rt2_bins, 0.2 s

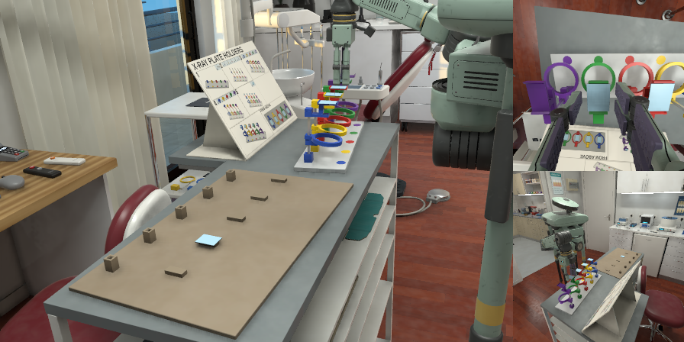R 706 -280 181, 3 1 -100, -45 89 0, 46. Base. Camera -137 894 468, 67 -64 -37, -71 -70 -7

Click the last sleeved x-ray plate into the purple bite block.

0 127 136 147 128 128 128 158 128 128 128
